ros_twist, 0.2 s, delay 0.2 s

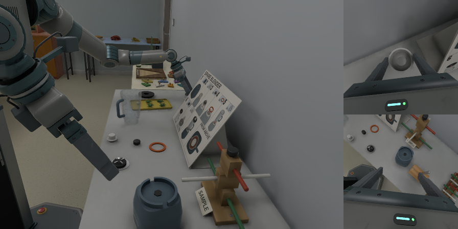R 512 -249 283, 29 37 -88, 78 -63 0, 128. L 655 695 107, 54 1 -84, 2 -100 0, 89. Base. Camera 709 -596 550, -12 90 -42, 99 15 6

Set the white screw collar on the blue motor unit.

right_twist: {linear: {x: 0.000, y: 0.000, z: 0.000}, angular: {x: 0.00, y: 0.00, z: 0.00}}
right_gripper: {position: 0.128}
left_twist: {linear: {x: -0.015, y: -0.036, z: 0.274}, angular: {x: -0.02, y: 0.03, z: -0.47}}
left_gripper: {position: 0.079}
cmd_vel: {linear: {x: 0.000, y: 0.000}, angular: {z: 0.00}}
